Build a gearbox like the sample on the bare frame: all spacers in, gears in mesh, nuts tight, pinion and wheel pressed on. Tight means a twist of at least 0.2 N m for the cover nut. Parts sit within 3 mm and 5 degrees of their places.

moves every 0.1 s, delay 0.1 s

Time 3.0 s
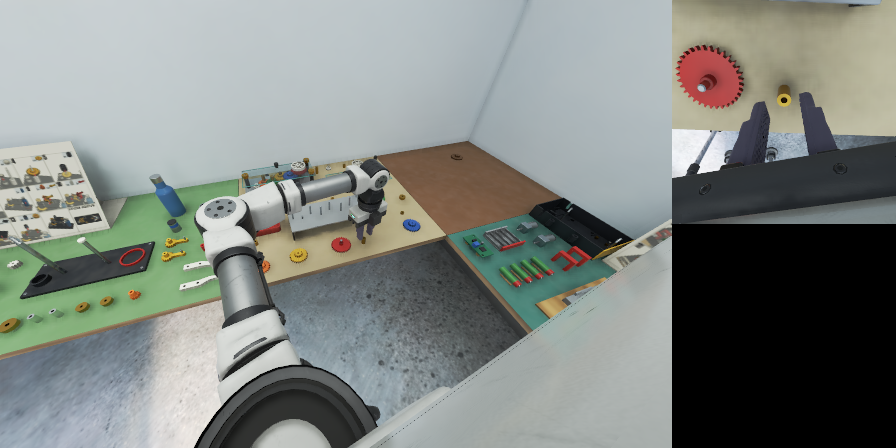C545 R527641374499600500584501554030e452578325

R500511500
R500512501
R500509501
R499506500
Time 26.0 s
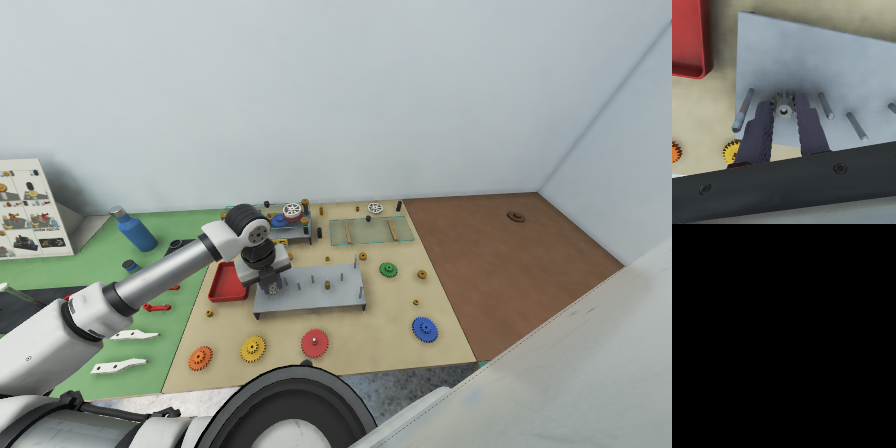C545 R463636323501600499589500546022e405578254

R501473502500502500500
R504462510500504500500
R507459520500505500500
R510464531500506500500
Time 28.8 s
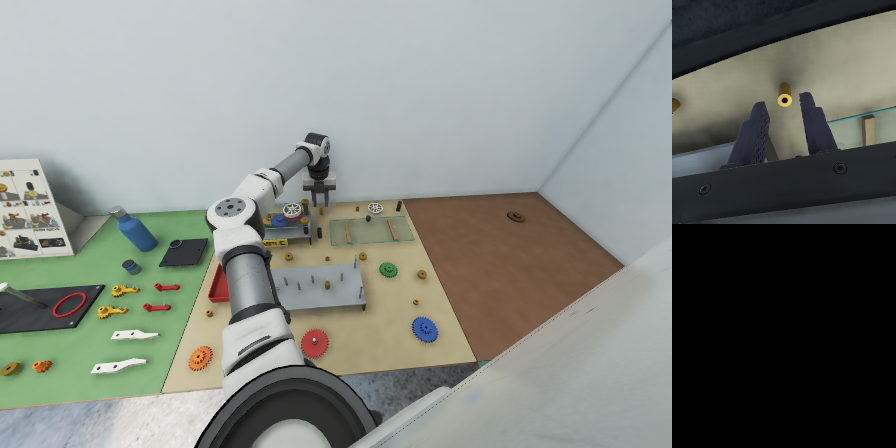C545 R490639411500600500600500503030e456579327

R501510500
R501514500
R500513500
R500510500
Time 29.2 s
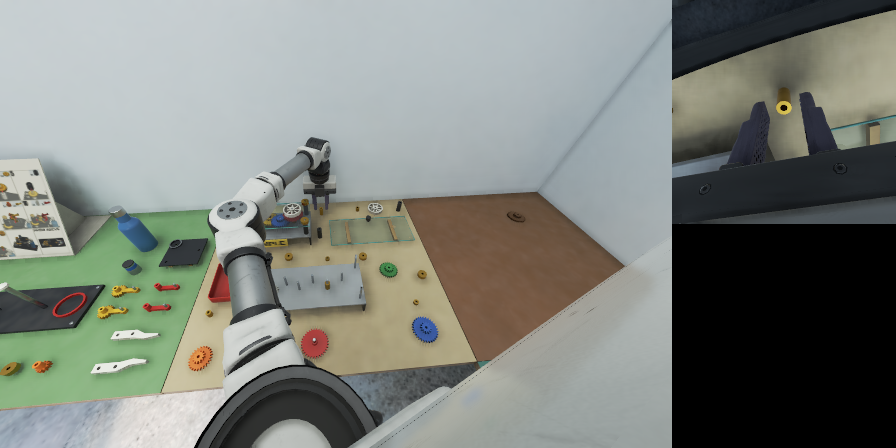C545 R490643411500600500600500503030e456580327

R500506500
hold
hold
R500500500500501500470
hold
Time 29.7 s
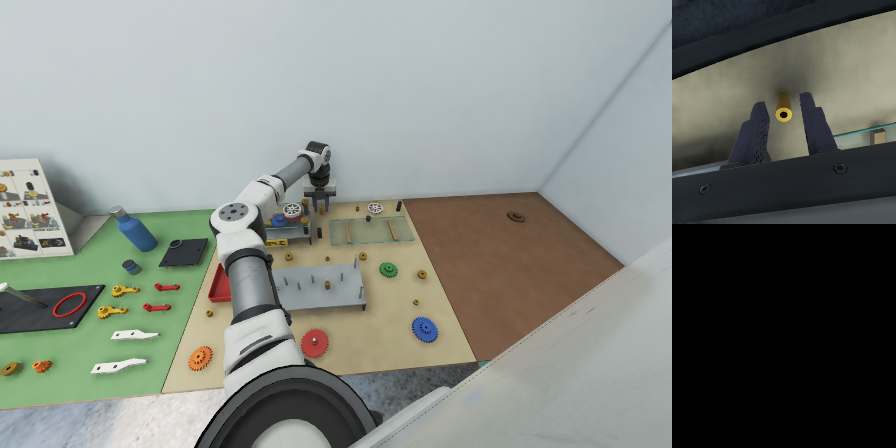C545 R490645411500600500600500503030e456582327

R500500500500500500500
hold
hold
hold
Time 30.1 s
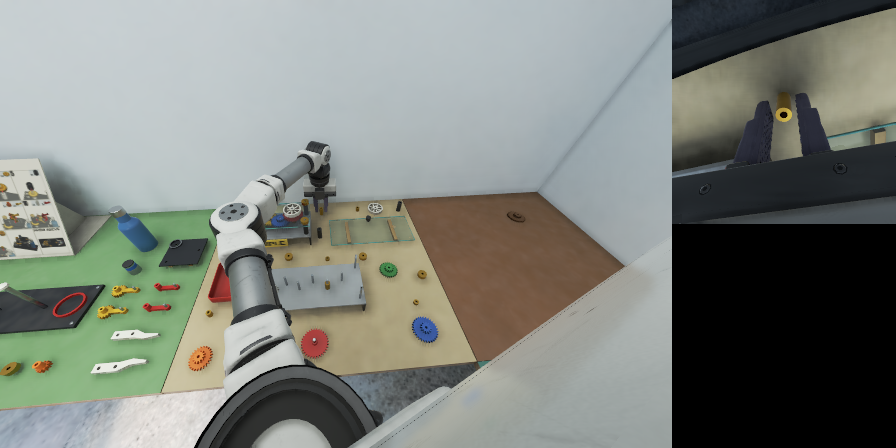C545 R490645411500600500600500502016e456582327

hold
hold
R500487497
R501475492500499500500
R505472478500497500500
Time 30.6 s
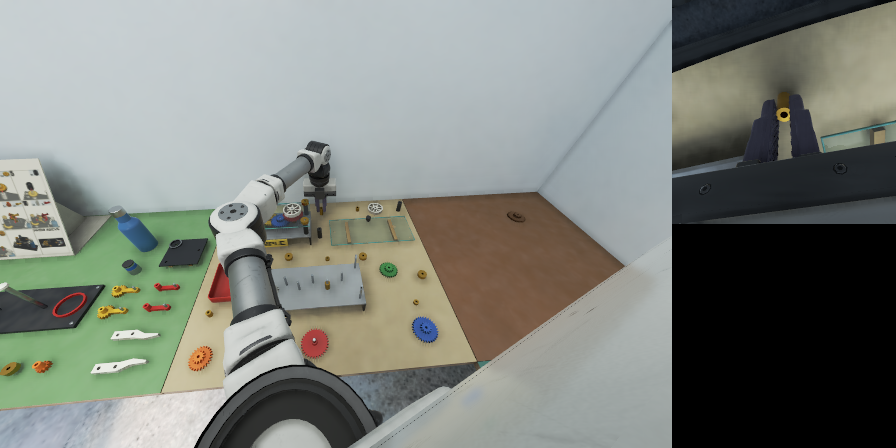C545 R490643410500600500600500502012e455581327

R508476464500496500500e471491483
R510480455499496500500
R511483451499496499500
R511485450499495499500
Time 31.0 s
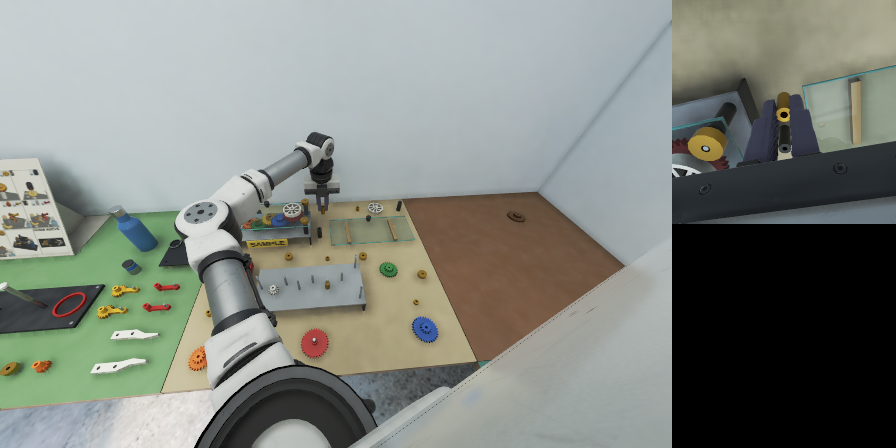C545 R493633396500600500600500507012e444576320

R511486450499495500500
R511485451499496500500
R511485450499496500500
R512485450499496499500
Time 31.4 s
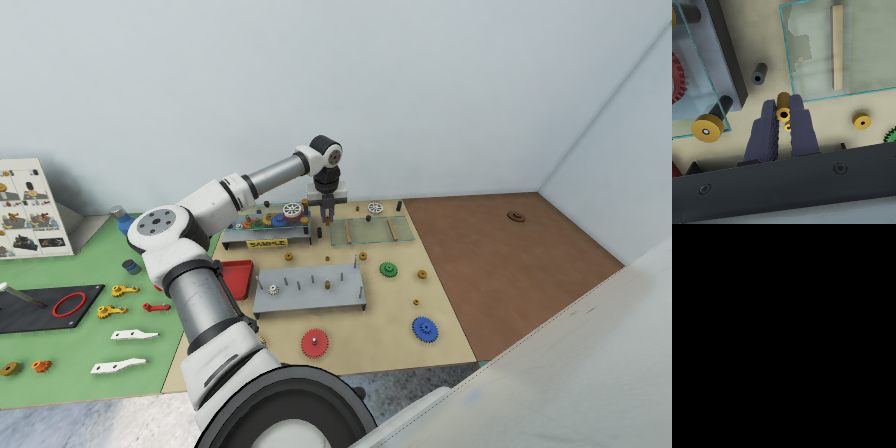C545 R498626375500600500599500514012e434572312

R512485450499496499500
R511485450499495500500
R511485450499495500500
R512485451499496500500
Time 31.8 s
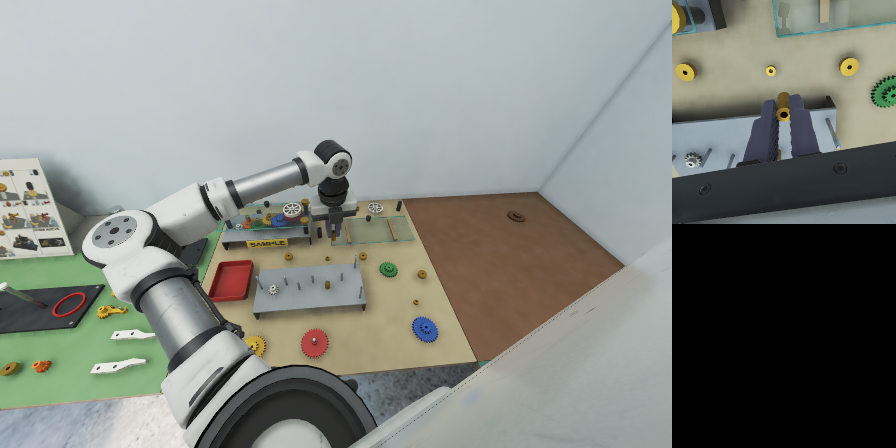C545 R502620354500600500598500520012e427568304

R511488453499496500500
R509501462499496500500
R506513474499497499500
R503518487499498499500
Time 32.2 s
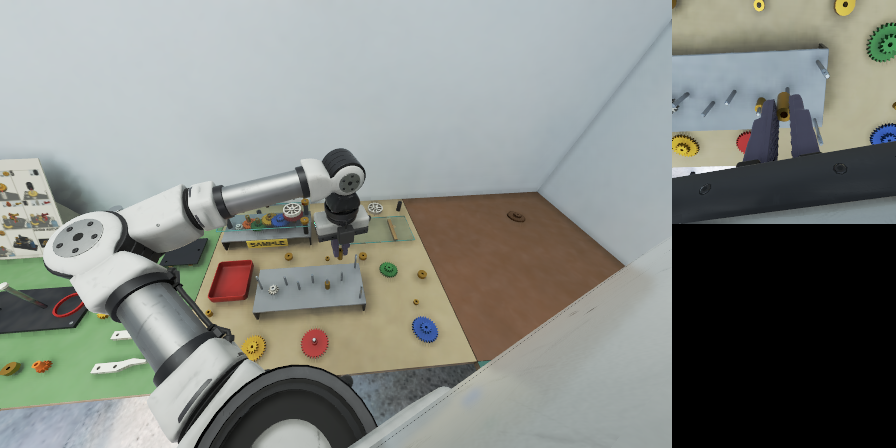C545 R507616334499600500596501526012e424564299

R501516496
R501510500
hold
R500500500
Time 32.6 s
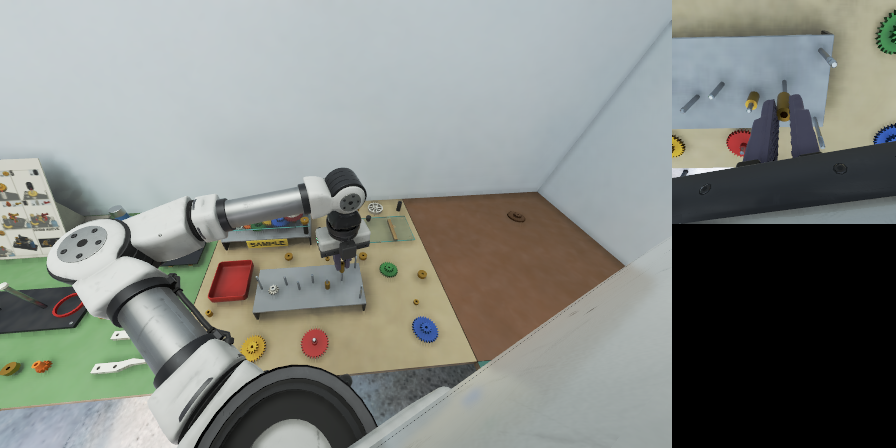C545 R507622331500600499596500528012e423567299

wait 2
R500501500
R500502500
R500503499
R500504499
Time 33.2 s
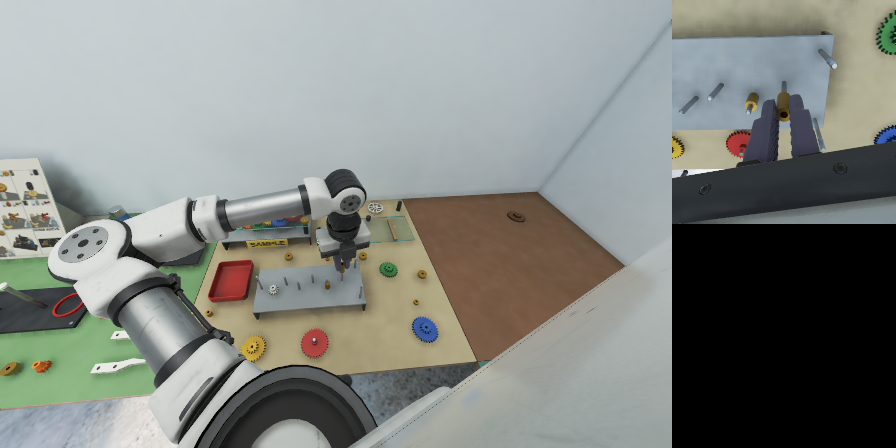C545 R507623331500600499596500528012e423567299

R500504500
R500504500
R500504500
R500503500
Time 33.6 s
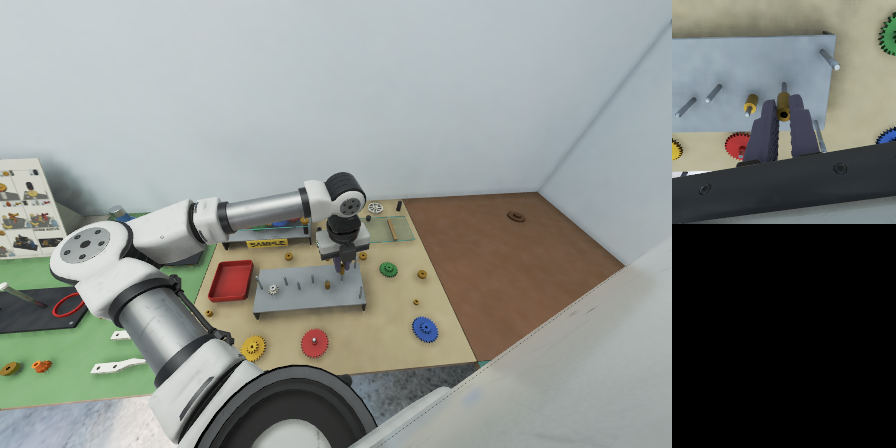C545 R507624331500600499596500528012e423568299

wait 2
R500500500
hold
R500502500
R500512500
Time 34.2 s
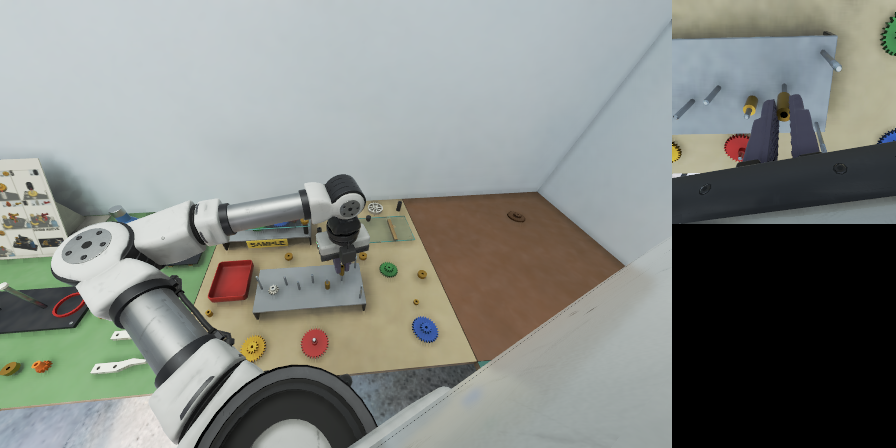C545 R507625331500600499596500528012e423568299

R500521500
R500519500
R500512500500500500514
R500506500500500500510
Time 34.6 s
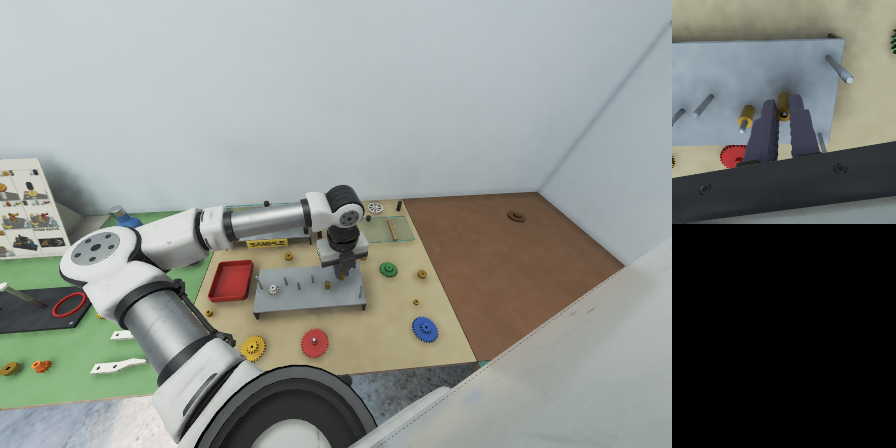C545 R507632331500600499596500528012e423572299

hold
hold
hold
hold
R500487500
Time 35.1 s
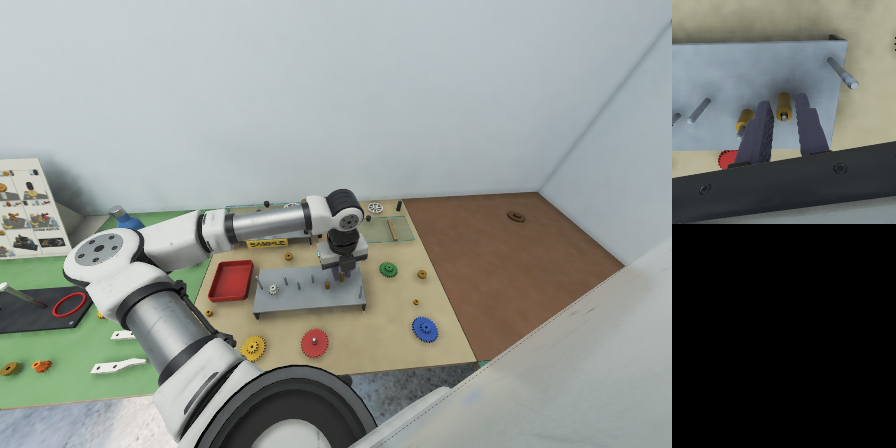C545 R507633331500600499596500528022e423572299

R500473502
R502464511500501500500
R505464523500502500500
R508477537500502500500
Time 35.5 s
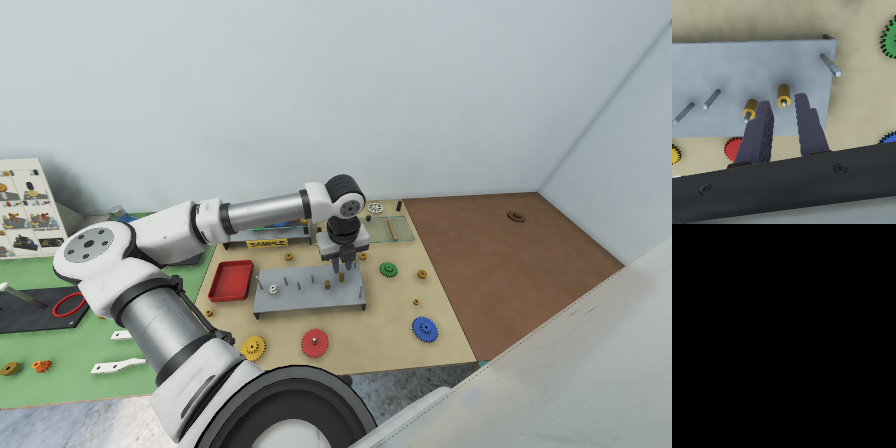C545 R507626332500600499596500528022e424567300

R510492547500502500508
R511503552500502500500
R511507553501502500500
R510508552501503500500
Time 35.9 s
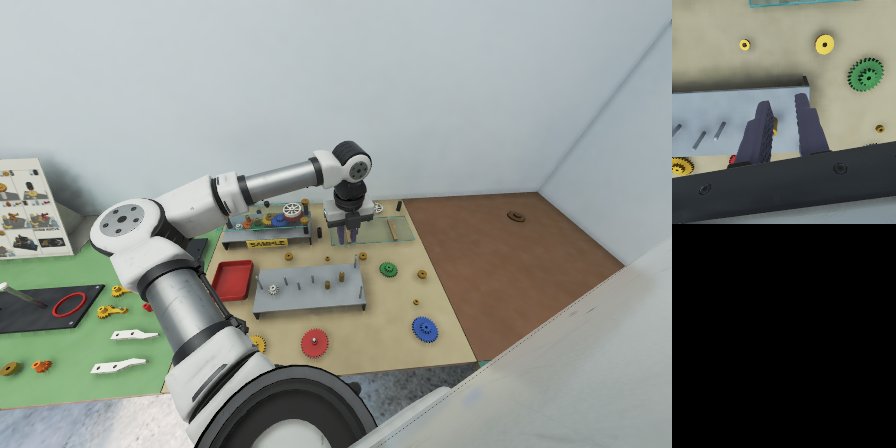C545 R512618351500600499597500525025e432565309

R510508552
R510508552501502501500
R511508553501503501500
R511508553501503500500
